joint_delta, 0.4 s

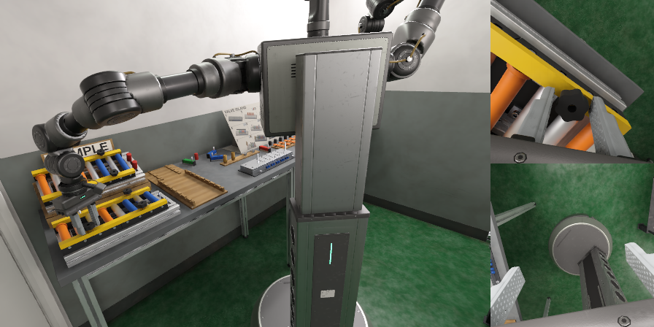R joints 170 33 -147 144 -44 37 -138, 317 -283 423, 0 0 -100, -62 -78 0, 110. L joints 92 139 -115 76 -66 5 95, -132 739 97, 0 0 -100, -92 39 0, 39. Torso joints 808. Base. Camera -768 235 525, 93 1 -38, -2 -100 -7

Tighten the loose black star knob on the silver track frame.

R501499501499500502501500 L457484465513557539341461 T499 B500500500
